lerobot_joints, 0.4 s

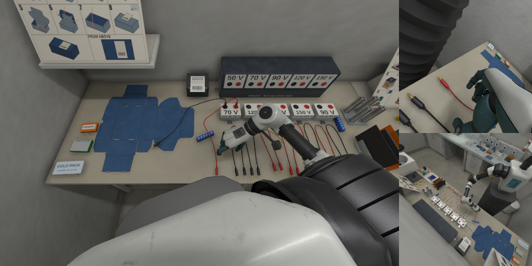R joints -13 42 95 -92 80 89, 269 -233 72, -3 15 -99, 5 99 15, 43, tips 15 7 118, 15 86 119, 6 44 74, -10 40 66, -22 39 59. Torso joints 429. Base. Head -20 60. Camera 53 -28 714, 46 -17 -87, -34 -94 0
{"j1.pos": -13.0, "j2.pos": 42.4, "j3.pos": 95.4, "j4.pos": -92.2, "j5.pos": 80.4, "j6.pos": 89.2, "grip.pos": 45, "thumb_x.pos": 14.8, "thumb_y.pos": 7.1, "thumb_z.pos": 118.0, "index_x.pos": 15.0, "index_y.pos": 86.1, "index_z.pos": 119.2, "middle_x.pos": 5.8, "middle_y.pos": 43.8, "middle_z.pos": 74.4, "ring_x.pos": -9.6, "ring_y.pos": 39.7, "ring_z.pos": 66.1, "little_x.pos": -21.5, "little_y.pos": 38.7, "little_z.pos": 59.3, "t1.pos": 428.5, "forward.pos": 0.0, "left.pos": 0.0, "turn_left.pos": 0.0, "pan.pos": -20.1, "tilt.pos": 60.2}

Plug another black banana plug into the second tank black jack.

{"j1.pos": -8.9, "j2.pos": 35.5, "j3.pos": 86.7, "j4.pos": -101.8, "j5.pos": 94.4, "j6.pos": 109.6, "grip.pos": 44, "thumb_x.pos": 14.0, "thumb_y.pos": 7.3, "thumb_z.pos": 117.9, "index_x.pos": 15.1, "index_y.pos": 86.8, "index_z.pos": 119.5, "middle_x.pos": 5.8, "middle_y.pos": 43.9, "middle_z.pos": 74.5, "ring_x.pos": -9.6, "ring_y.pos": 39.7, "ring_z.pos": 66.0, "little_x.pos": -21.1, "little_y.pos": 38.9, "little_z.pos": 59.1, "t1.pos": 428.5, "forward.pos": 0.0, "left.pos": 0.0, "turn_left.pos": 0.0, "pan.pos": -20.0, "tilt.pos": 60.2}
